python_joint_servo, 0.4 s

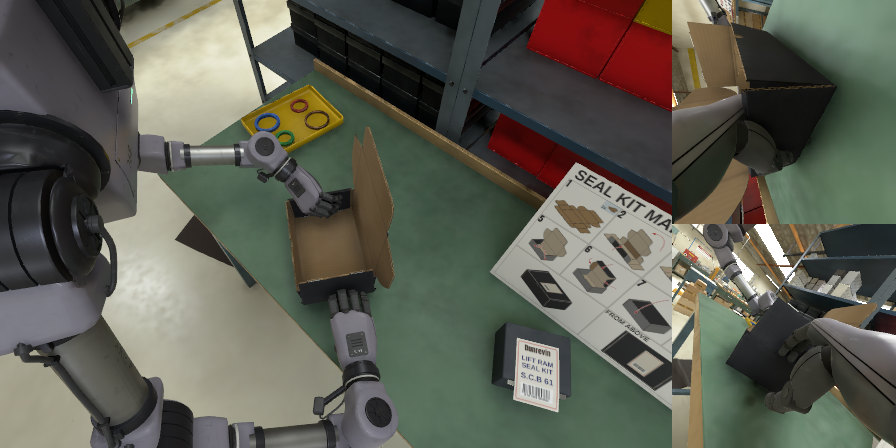R joints -11 25 73 -76 86 64, 302 -203 75, 6 63 -78, 7 77 63, 59, tips 15 10 124, 24 84 125, 5 84 125, -14 84 121, -36 85 110. L joints -24 2 97 -122 44 39, 356 100 30, 72 2 -69, 3 100 6, 4, tips 12 -37 123, 21 -55 124, 5 -56 124, -12 -55 121, -29 -54 109. Torso joints 617. Base. Camera 275 -452 841, 8 52 -85, 96 -26 -6
right.servo_j([-0.195, 0.435, 1.276, -1.330, 1.503, 1.111])
right.gripper.move(0.059)
right.move_thumb(0.015, 0.010, 0.124)
right.move_index(0.024, 0.084, 0.125)
right.move_middle(0.005, 0.084, 0.125)
right.move_ring(-0.014, 0.084, 0.121)
right.move_little(-0.036, 0.085, 0.110)
left.servo_j([-0.422, 0.033, 1.689, -2.134, 0.774, 0.683])
left.gripper.move(0.004)
left.move_thumb(0.012, -0.037, 0.123)
left.move_index(0.021, -0.055, 0.124)
left.move_middle(0.005, -0.056, 0.124)
left.move_ring(-0.012, -0.055, 0.121)
left.move_little(-0.029, -0.054, 0.109)
torso.move(0.617)
base.move(0.000, 0.000, 0.000)

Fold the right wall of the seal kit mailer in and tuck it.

right.servo_j([-0.183, 0.294, 1.312, -1.416, 1.486, 1.148])
right.gripper.move(0.060)
right.move_index(0.023, 0.084, 0.125)
right.move_middle(0.005, 0.084, 0.126)
left.servo_j([-0.423, 0.030, 1.658, -2.092, 0.756, 0.621])
left.gripper.move(0.000)
left.move_thumb(0.019, -0.068, 0.108)
left.move_index(0.020, -0.041, 0.118)
left.move_middle(0.005, -0.050, 0.121)
left.move_ring(-0.012, -0.050, 0.120)
left.move_little(-0.030, -0.052, 0.108)
